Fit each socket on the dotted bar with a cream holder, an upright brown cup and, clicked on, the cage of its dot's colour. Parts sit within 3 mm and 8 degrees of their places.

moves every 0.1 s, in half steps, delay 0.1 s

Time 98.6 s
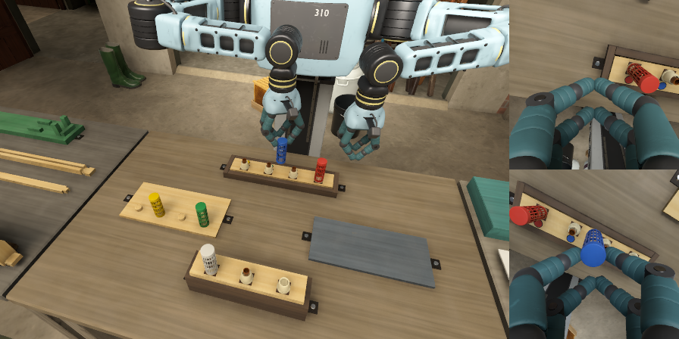C544 R522610399501600498403501477019t519482630i519517631m481507631r481496631e450552423 L564615391500600500400500507000t519506630i519493630m481493630r481507630e638549401

R527546510
R510542506
R502534503
R499528503 Lr500496499
R499524503
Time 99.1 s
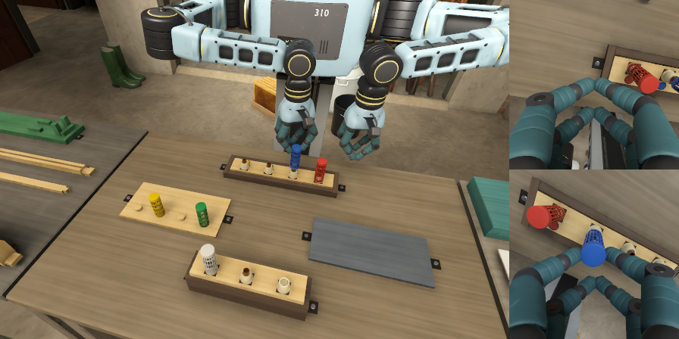C544 R527618401502600497403502477019t519482630i519517631m481507631r481496631e452556422 L563615391500600500400500507000t519506630i519493630m481493630r481507630e638549402

R499522503 Lm500504499
R499522503e502506499
R499524503e502504499
R499522503
R499518503
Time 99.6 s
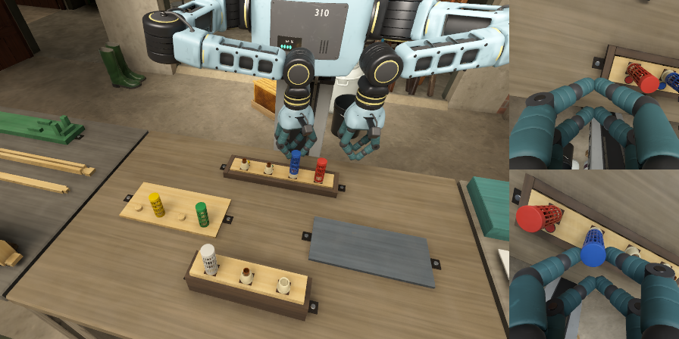C544 R527622401502600497403502477019t519482630i519517631m481507631r481496631e452557422 L564615391500600500400500507000t519506630i519493630m481494631r481507631e638549402

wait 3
Lm500503498
hold
hold
Lr500497498
hold
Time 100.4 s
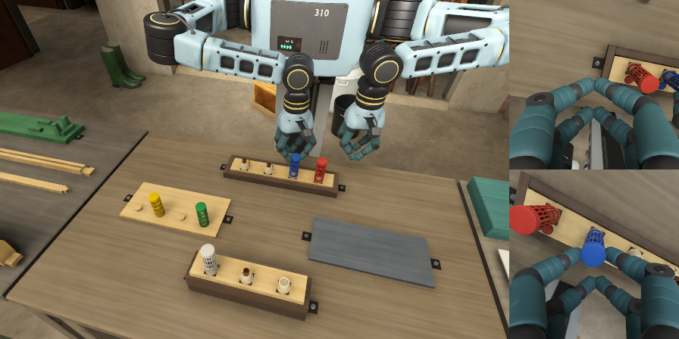C544 R527624401502600497403502477019t519482630i519517631m481507631r481496631e453557422 L564615391500600500400500507000t519506630i519493630m481493630r481506630e638549402

R497500502 L497498502
hold
hold
hold
R498500504
hold
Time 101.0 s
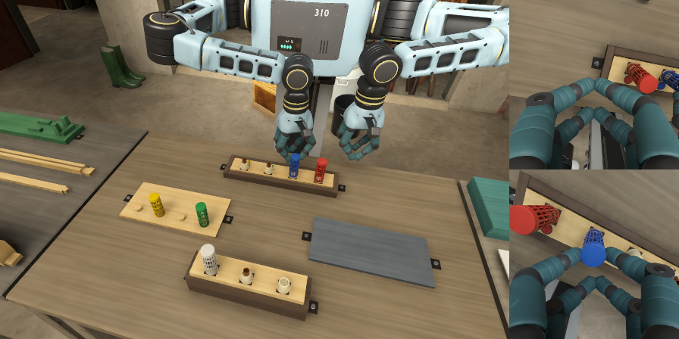C544 R527624401503600497403502477019t519482630i519517631m481507631r481496631e452557422 L563615391500600500400500507000t519506630i519493630m481493630r481507630e638549401

hold
Rt500506498i500488496m500490495r500511495
R498498501t500502500i500496499m500497499r500504499
Rt500499500i500501500m500501500r500499500
R498494501501500502500t500497500i500503500m500503500r500497500
R499484503502500503500t500495500i500505500m500505500r500495500
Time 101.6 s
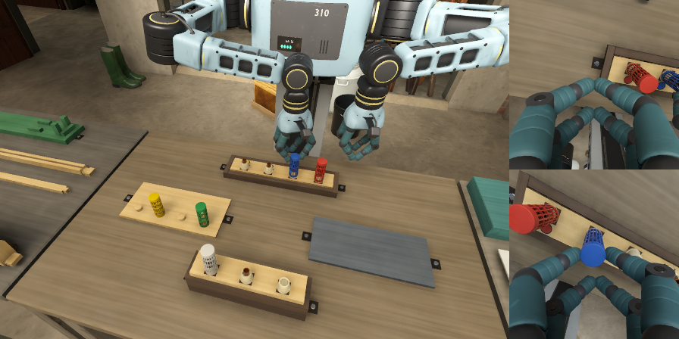C544 R527624401502600497403502477023t519480630i519519631m481509631r481494631e452557422 L563615391500600500400500507000t519506630i519493630m481493630r481507630e638549401

R498472501505500504500t500485500i500515500m500520500r500476500
R487460494505504504500t500488500i500512500m500520500 L498490504
R470456481504508502500t500495500i500507500 L493482504
R435462457501518502500 L473468509
R399476434500526500500 L448460514
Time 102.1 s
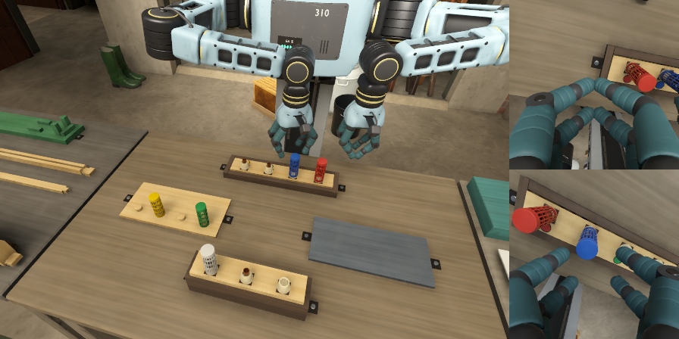C544 R523618398500600500402500481046t519469631i519530631m481529631r481471631e451554423 L562613391500600500400500507000t519506630i519493630m481493630r481507630e637548401

R371488415500534500500 L414462523
R353494403500538500500 L384470531
R345498398500542500500 L365486538
R342498398498542501500 L359502541e354484449
R345500398498542501500 L373520537
